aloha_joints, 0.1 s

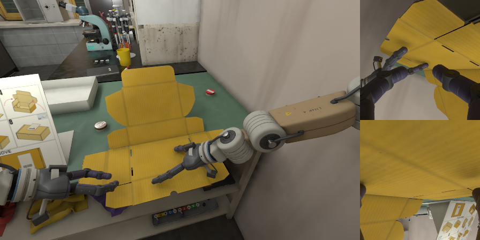R joints 100 35 -120 114 -12 -17 14, 454 -48 22, 41 66 -63, -81 58 9, 126, tips 0 -75 146, 0 74 147. L joints 107 56 -119 127 -17 0 18, 390 111 77, 27 -77 -59, 79 52 -33, 30, tips 0 23 146, 0 -23 146. Torso joints 381. Base. Head -12 38. Camera 117 -17 463, 77 -16 -62, -21 -98 0
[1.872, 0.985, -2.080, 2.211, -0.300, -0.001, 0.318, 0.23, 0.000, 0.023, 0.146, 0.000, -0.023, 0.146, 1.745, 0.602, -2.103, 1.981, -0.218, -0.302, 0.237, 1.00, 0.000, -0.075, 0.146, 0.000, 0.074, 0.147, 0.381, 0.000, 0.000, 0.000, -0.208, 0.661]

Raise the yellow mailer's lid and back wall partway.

[1.871, 0.985, -2.080, 2.212, -0.299, -0.001, 0.322, 0.23, 0.000, 0.023, 0.146, 0.000, -0.024, 0.147, 1.729, 0.601, -2.102, 1.954, -0.214, -0.252, 0.253, 0.93, 0.000, -0.066, 0.148, 0.000, 0.071, 0.147, 0.381, 0.000, 0.000, 0.000, -0.208, 0.662]
